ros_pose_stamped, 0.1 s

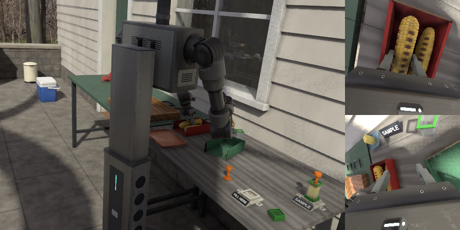R 546 -45 129, 53 28 -80, -18 -88 -44, 72. L 551 168 49, 35 -13 -93, -20 -98 6, 46. Base. Camera -972 -1021 724, 71 63 -31, 68 -72 9
right_pose: {position: {x: 0.5455, y: -0.0446, z: 0.1287}, orientation: {x: -0.936, y: 0.150, z: -0.255, w: 0.192}}
right_gripper: {position: 0.0722}
left_pose: {position: {x: 0.5514, y: 0.1683, z: 0.0494}, orientation: {x: 0.977, y: -0.091, z: 0.186, w: 0.047}}
left_gripper: {position: 0.0462}
base: {forward: 0.0000, left: 0.0000, turn_left: 0.000}

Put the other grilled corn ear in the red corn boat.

right_pose: {position: {x: 0.5455, y: -0.0450, z: 0.1287}, orientation: {x: -0.936, y: 0.150, z: -0.254, w: 0.191}}
left_pose: {position: {x: 0.5515, y: 0.1681, z: 0.0382}, orientation: {x: 0.977, y: -0.093, z: 0.189, w: 0.036}}
left_gripper: {position: 0.0430}
